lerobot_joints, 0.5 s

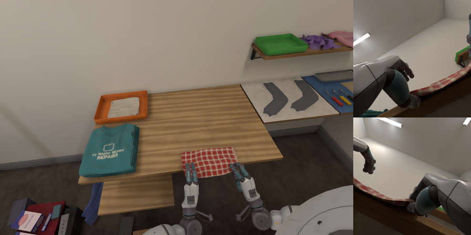R joints 54 50 -72 118 -97 -71 120, 620 -114 793, 98 18 -8, 8 3 100, 0, tips 22 45 154, 30 63 155, 6 62 154. L joints 59 49 -76 118 -92 -74 116, 635 108 807, 99 -13 -9, -9 1 -100, 61, tips 22 -15 154, 30 -97 155, 6 -96 155. Torso joints 335. Base. Camera 180 196 1660, 71 -6 -71, -15 -99 -6
{"right_j1.pos": 53.9, "right_j2.pos": 50.4, "right_j3.pos": -72.4, "right_j4.pos": 117.5, "right_j5.pos": -97.2, "right_j6.pos": -71.0, "right_j7.pos": 120.5, "right_grip.pos": 0, "right_thumb_x.pos": 22.0, "right_thumb_y.pos": 44.9, "right_thumb_z.pos": 154.0, "right_index_x.pos": 29.8, "right_index_y.pos": 63.2, "right_index_z.pos": 155.1, "right_middle_x.pos": 5.9, "right_middle_y.pos": 62.5, "right_middle_z.pos": 154.4, "left_j1.pos": 58.6, "left_j2.pos": 49.0, "left_j3.pos": -75.8, "left_j4.pos": 118.1, "left_j5.pos": -92.1, "left_j6.pos": -74.2, "left_j7.pos": 115.9, "left_grip.pos": 51, "left_thumb_x.pos": 21.6, "left_thumb_y.pos": -15.0, "left_thumb_z.pos": 153.5, "left_index_x.pos": 30.1, "left_index_y.pos": -96.9, "left_index_z.pos": 154.8, "left_middle_x.pos": 5.5, "left_middle_y.pos": -95.8, "left_middle_z.pos": 154.8, "t1.pos": 334.6, "forward.pos": 0.0, "left.pos": 0.0, "turn_left.pos": 0.0}

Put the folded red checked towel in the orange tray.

{"right_j1.pos": 53.9, "right_j2.pos": 50.4, "right_j3.pos": -72.4, "right_j4.pos": 117.5, "right_j5.pos": -97.2, "right_j6.pos": -71.0, "right_j7.pos": 120.5, "right_grip.pos": 0, "right_thumb_x.pos": 26.5, "right_thumb_y.pos": 85.6, "right_thumb_z.pos": 134.4, "right_index_x.pos": 28.1, "right_index_y.pos": 35.5, "right_index_z.pos": 141.2, "right_middle_x.pos": 6.7, "right_middle_y.pos": 50.0, "right_middle_z.pos": 147.1, "left_j1.pos": 58.5, "left_j2.pos": 48.8, "left_j3.pos": -75.8, "left_j4.pos": 117.6, "left_j5.pos": -92.5, "left_j6.pos": -74.3, "left_j7.pos": 116.3, "left_grip.pos": 36, "left_thumb_x.pos": 21.6, "left_thumb_y.pos": -23.5, "left_thumb_z.pos": 153.5, "left_index_x.pos": 30.0, "left_index_y.pos": -86.2, "left_index_z.pos": 154.8, "left_middle_x.pos": 5.5, "left_middle_y.pos": -84.0, "left_middle_z.pos": 154.8, "t1.pos": 334.6, "forward.pos": 0.0, "left.pos": -0.2, "turn_left.pos": 0.0}
